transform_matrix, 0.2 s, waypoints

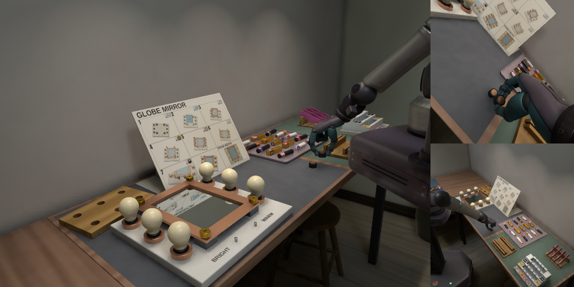R 499 -8 56, 1 0 -100, 64 77 0, 21, tips 15 28 124, 24 64 125, 6 64 125, -10 40 60, -21 40 54. Base. Camera -400 588 436, 93 -22 -31, -25 -97 -6
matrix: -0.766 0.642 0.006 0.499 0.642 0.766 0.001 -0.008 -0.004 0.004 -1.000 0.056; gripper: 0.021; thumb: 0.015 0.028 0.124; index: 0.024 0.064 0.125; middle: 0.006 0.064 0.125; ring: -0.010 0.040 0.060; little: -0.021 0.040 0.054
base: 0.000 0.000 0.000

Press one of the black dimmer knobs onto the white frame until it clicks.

matrix: -0.871 0.492 -0.004 0.462 0.492 0.871 0.001 0.038 0.004 -0.001 -1.000 0.087; gripper: 0.006; thumb: 0.016 0.043 0.120; index: 0.023 0.058 0.124; middle: 0.006 0.056 0.122; ring: -0.010 0.041 0.057; little: -0.021 0.041 0.052
